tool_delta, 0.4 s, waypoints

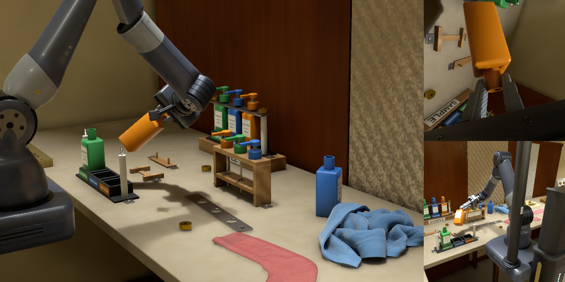R -136 351 1719, -43 38 82, -64 -77 3, 23. Base. Camera 549, -1 24 97, 100 3 0

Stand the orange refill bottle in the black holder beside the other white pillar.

R506514506494520451494 B500500500
